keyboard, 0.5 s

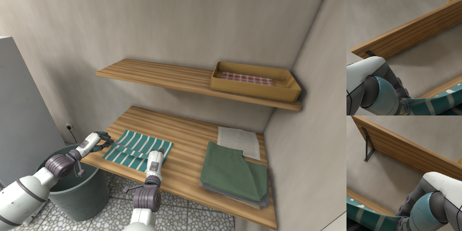R -64 650 565, 9 62 78, 16 -78 60, 0, tips 22 47 154, 32 62 155, 6 61 155. L -341 648 663, 44 61 66, -25 79 -56, 0, tips 20 -49 154, 30 -64 155, 6 -63 154. Base. Camera 1504, 1 57 82, 100 -2 0

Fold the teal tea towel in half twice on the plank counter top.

R> a3 f12 s11 L> a4 f12 s10
